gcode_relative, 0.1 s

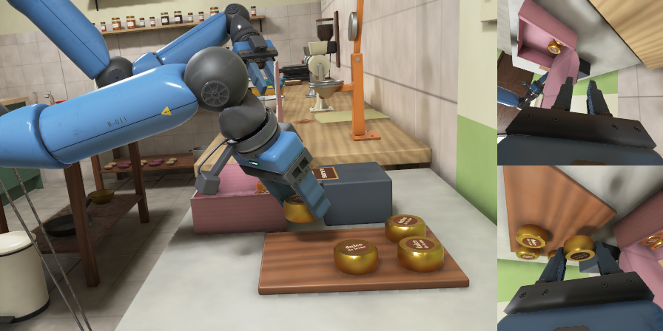R 621 -220 78, 46 31 -83, -57 82 -1, 55. L 628 193 213, 26 -66 -71, 93 37 0, 29. Base. Camera 527 -825 293, 3 97 -25, 99 -6 -9

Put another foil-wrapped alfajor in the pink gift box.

T1 G91 G1 X-18.6 Y8.9 Z4.1 A-0.1 B0.0 C-3.4 S51.5
